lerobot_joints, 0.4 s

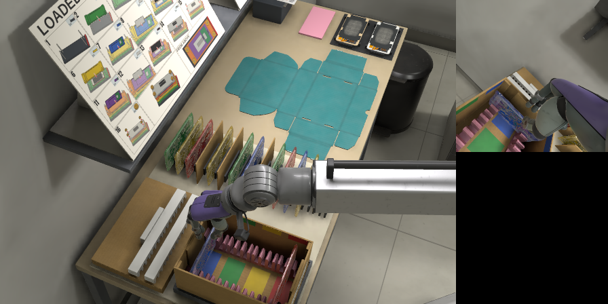R joints -36 85 264 -8 -49 14, 744 500 147, 0 0 -100, 90 43 0, 16, tips 15 32 122, 23 64 123, 6 63 123, -8 30 73, -17 31 62. Torso joints 673. Base. Camera 292 946 1205, 42 -48 -77, -76 -65 0
{"j1.pos": -36.0, "j2.pos": 85.1, "j3.pos": 264.2, "j4.pos": -8.1, "j5.pos": -48.8, "j6.pos": 13.9, "grip.pos": 18, "thumb_x.pos": 14.9, "thumb_y.pos": 32.4, "thumb_z.pos": 121.8, "index_x.pos": 23.4, "index_y.pos": 64.3, "index_z.pos": 123.1, "middle_x.pos": 6.4, "middle_y.pos": 63.0, "middle_z.pos": 122.7, "ring_x.pos": -8.2, "ring_y.pos": 30.4, "ring_z.pos": 72.9, "little_x.pos": -17.2, "little_y.pos": 30.7, "little_z.pos": 62.5, "t1.pos": 672.5, "forward.pos": 0.0, "left.pos": 0.0, "turn_left.pos": 0.0}

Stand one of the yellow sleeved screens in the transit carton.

{"j1.pos": -31.8, "j2.pos": 85.5, "j3.pos": 208.7, "j4.pos": -5.8, "j5.pos": -48.9, "j6.pos": 10.0, "grip.pos": 18, "thumb_x.pos": 15.2, "thumb_y.pos": 32.8, "thumb_z.pos": 121.9, "index_x.pos": 23.4, "index_y.pos": 62.7, "index_z.pos": 123.2, "middle_x.pos": 6.4, "middle_y.pos": 63.2, "middle_z.pos": 122.6, "ring_x.pos": -8.3, "ring_y.pos": 31.3, "ring_z.pos": 77.3, "little_x.pos": -17.8, "little_y.pos": 32.6, "little_z.pos": 70.5, "t1.pos": 672.5, "forward.pos": -0.1, "left.pos": -0.1, "turn_left.pos": 0.0}
